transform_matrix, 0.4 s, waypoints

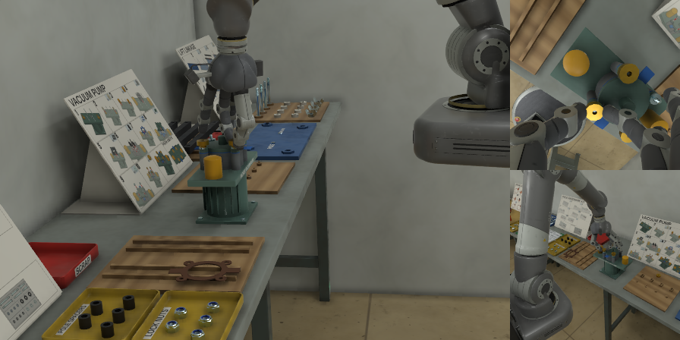R 523 190 184, 8 -6 -100, 76 -64 10, 19, tips 0 -22 176, 30 98 176, 0 20 178, -30 95 177. Base. Camera -160 1557 541, 41 -87 -27, -91 -41 -6
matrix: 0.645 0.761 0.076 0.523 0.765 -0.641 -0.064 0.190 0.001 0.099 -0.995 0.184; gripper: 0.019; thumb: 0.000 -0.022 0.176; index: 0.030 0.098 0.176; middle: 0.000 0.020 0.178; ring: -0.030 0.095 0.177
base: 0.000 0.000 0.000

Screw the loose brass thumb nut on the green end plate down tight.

matrix: 1.000 0.016 0.004 0.523 0.017 -0.999 -0.038 0.188 0.003 0.038 -0.999 0.183; gripper: 0.004; thumb: 0.000 -0.014 0.173; middle: 0.000 0.005 0.173; ring: -0.030 0.095 0.176
